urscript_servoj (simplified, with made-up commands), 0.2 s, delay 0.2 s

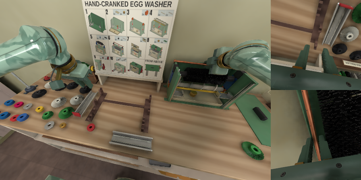R joints 89 49 -64 97 66 -79 -21, 713 -283 205, 81 1 -59, -59 0 -81, 17. L joints 99 69 -68 128 125 -118 97, 467 300 172, 28 0 -96, -1 100 0, 31. Torso joints 219. Base. Head 11 45. Camera 200 15 455, 69 13 -71, 19 -98 0
right: servoj([1.5498, 0.8500, -1.1084, 1.6891, 1.1556, -1.3766, -0.3595])
right: rq_move(217)
left: servoj([1.7212, 1.2085, -1.1925, 2.2259, 2.1807, -2.0598, 1.6889])
left: rq_move(184)
set_torso([0.219])
set_base([0.000, 0.000, 0.0000])
set_head([0.1905, 0.7845])

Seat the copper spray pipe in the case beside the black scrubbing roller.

right: servoj([1.5998, 0.9581, -1.1061, 1.8898, 1.3996, -1.6088, -0.2289])
set_base([0.000, 0.000, -0.0001])
